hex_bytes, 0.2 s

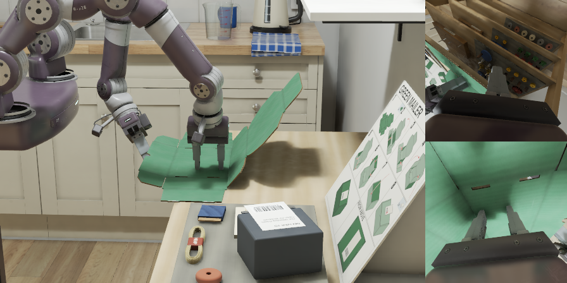R -12 562 1619, 2 95 31, -100 0 6, 46. L -167 594 1739, 46 75 -47, 6 50 86, 0. Base. Camera 1380, 0 30 95, 100 1 0

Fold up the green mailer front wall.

80080080080080080082B761771746800800800FFF800800800
